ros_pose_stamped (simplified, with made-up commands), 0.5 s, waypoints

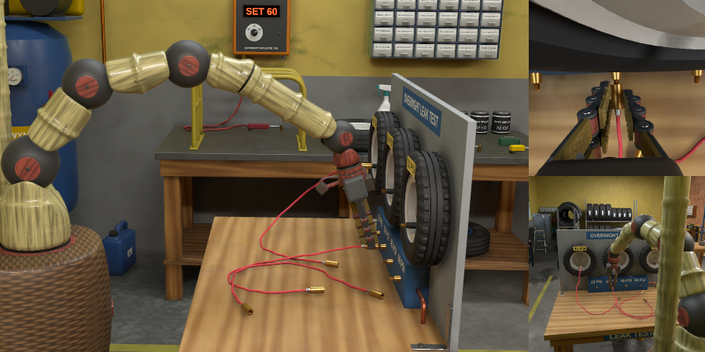R 839 -128 63, 28 -10 -95, -34 -94 0, 15. Camera 17 -1687 657, 32 92 -24, 95 -32 1
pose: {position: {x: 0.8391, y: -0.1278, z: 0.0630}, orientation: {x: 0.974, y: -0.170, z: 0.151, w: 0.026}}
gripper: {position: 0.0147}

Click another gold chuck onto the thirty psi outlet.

pose: {position: {x: 0.8543, y: -0.1322, z: 0.0657}, orientation: {x: 0.973, y: -0.170, z: 0.155, w: 0.026}}
gripper: {position: 0.0000}
